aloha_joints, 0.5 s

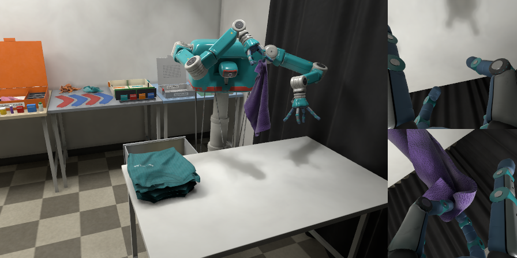R joints 81 10 -34 107 42 -107 50, 442 72 1390, 63 40 -67, 56 37 75, 4, tips 0 -7 119, 81 0 120, 0 10 120, -75 0 122. L joints 30 70 -42 125 52 -81 8, 411 355 1064, 33 7 -94, -64 75 -17, 56, tips 0 35 123, 94 0 111, 0 -35 123, -93 0 112. Torso joints 649. Base. Camera 1773 -472 1615, -91 15 -39, 15 99 3
[0.518, 1.230, -0.731, 2.175, 0.911, -1.409, 0.145, 0.45, 0.000, 0.035, 0.123, 0.094, 0.000, 0.111, 0.000, -0.035, 0.123, -0.093, 0.000, 0.112, 1.420, 0.176, -0.599, 1.871, 0.734, -1.864, 0.871, 0.03, 0.000, -0.007, 0.119, 0.081, 0.000, 0.120, 0.000, 0.010, 0.120, -0.075, 0.000, 0.122, 0.649, 0.000, 0.000, 0.000]

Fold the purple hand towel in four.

[0.511, 1.222, -0.732, 2.169, 0.902, -1.405, 0.142, 0.45, 0.000, 0.035, 0.123, 0.097, 0.000, 0.108, 0.000, -0.034, 0.123, -0.096, 0.000, 0.108, 1.406, 0.168, -0.599, 1.876, 0.718, -1.867, 0.864, 0.00, 0.000, 0.007, 0.109, 0.084, 0.000, 0.118, 0.000, -0.016, 0.100, -0.076, 0.000, 0.122, 0.656, 0.000, 0.000, 0.000]
